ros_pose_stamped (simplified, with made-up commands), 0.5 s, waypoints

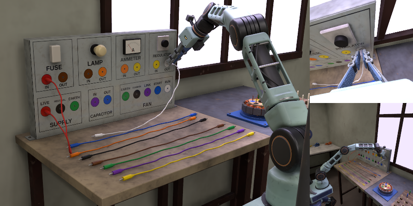R 775 -268 222, 71 5 -70, 6 -100 0, 11. Base. Camera -421 832 504, 73 -62 -28, -64 -77 2
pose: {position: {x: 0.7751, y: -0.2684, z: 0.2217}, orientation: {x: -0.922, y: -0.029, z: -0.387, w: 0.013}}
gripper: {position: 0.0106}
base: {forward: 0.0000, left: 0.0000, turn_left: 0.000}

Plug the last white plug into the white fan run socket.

pose: {position: {x: 0.7749, y: -0.2668, z: 0.2218}, orientation: {x: -0.922, y: -0.032, z: -0.384, w: 0.018}}
gripper: {position: 0.0238}
base: {forward: -0.0002, left: 0.0001, turn_left: 0.000}
